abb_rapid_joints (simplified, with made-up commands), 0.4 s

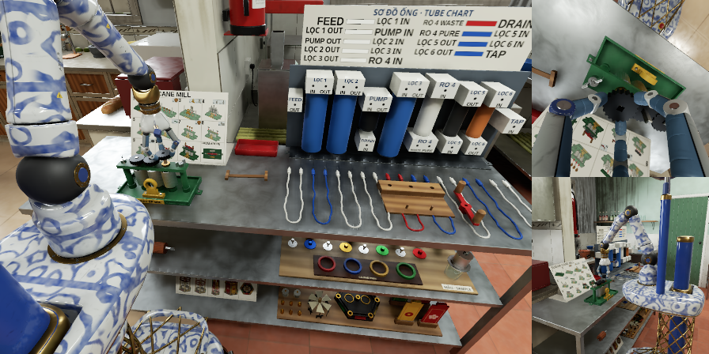R joints -7 18 -10 123 4 38 -96, 430 -16 169, 1 -1 -100, -1 100 -1, 43, tips 0 -29 146, 25 15 146, -26 16 146. Torso joints 582. Base. Camera -315 -447 649, 80 9 -59, 11 -99 0
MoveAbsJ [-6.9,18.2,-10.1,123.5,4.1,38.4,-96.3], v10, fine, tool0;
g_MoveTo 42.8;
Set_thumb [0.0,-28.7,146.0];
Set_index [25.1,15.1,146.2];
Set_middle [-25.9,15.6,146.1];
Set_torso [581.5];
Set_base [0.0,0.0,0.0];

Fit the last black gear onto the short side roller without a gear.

MoveAbsJ [-6.5,19.6,-9.8,123.8,4.4,36.7,-96.6], v30, fine, tool0;
g_MoveTo 27.9;
Set_thumb [0.0,-15.9,141.4];
Set_index [8.6,7.4,140.1];
Set_middle [-8.5,6.4,139.1];
Set_base [0.0,0.1,0.0];
